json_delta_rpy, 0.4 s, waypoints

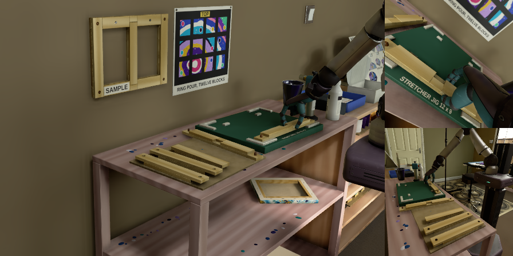R 506 -278 48, 0 5 -100, 100 0 0, 32, tips 16 27 124, 24 75 125, 7 73 125, -10 43 56, -22 42 51. Base. Camera -258 1336 584, 58 -75 -31, -78 -62 3

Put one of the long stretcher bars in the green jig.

{"arm": {"position": {"x": -0.4, "y": -0.2, "z": -6.7}, "rotation": {"roll": 0.0, "pitch": 0.0, "yaw": 0.1}, "grip": 0.18, "thumb": {"thumb_x": 3.0, "thumb_y": 25.2, "thumb_z": -8.2}, "index": {"index_x": -1.2, "index_y": -12.5, "index_z": -2.4}, "middle": {"middle_x": -0.5, "middle_y": -12.4, "middle_z": -3.8}, "ring": {"ring_x": -0.3, "ring_y": -0.5, "ring_z": 0.2}, "little": {"little_x": 0.7, "little_y": -0.9, "little_z": 0.9}}, "base": {"forward": -0.1, "left": 0.5, "turn_left": 0.0}}
